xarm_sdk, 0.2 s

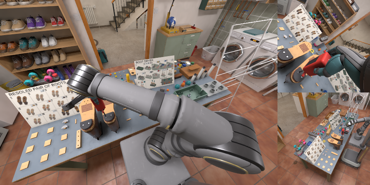R 316 215 401, 2 -1 -100, 98 20 2, 36, tips 17 14 105, 17 63 105, 3 63 106. Base. Head -22 50. Camera 9 130 742, 60 -24 -76, -37 -93 0
arm.set_servo_cartesian([316.1, 215.3, 400.9, 179.1, 1.0, 101.5])
arm.set_gripper_position(378)
arm.move_thumb(17.2, 14.3, 104.6)
arm.move_index(17.1, 62.7, 105.3)
arm.move_middle(2.6, 62.6, 105.7)
base.move(0.0, 0.0, 0.0)
head.move(-21.9, 50.0)

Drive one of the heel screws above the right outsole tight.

arm.set_servo_cartesian([315.6, 215.4, 392.8, 179.5, 1.2, 101.4])
arm.set_gripper_position(223)
arm.move_thumb(16.8, 42.2, 96.7)
arm.move_index(17.0, 46.7, 101.4)
arm.move_middle(3.3, 52.0, 102.8)
base.move(0.0, -0.1, 0.0)
head.move(-21.9, 49.9)
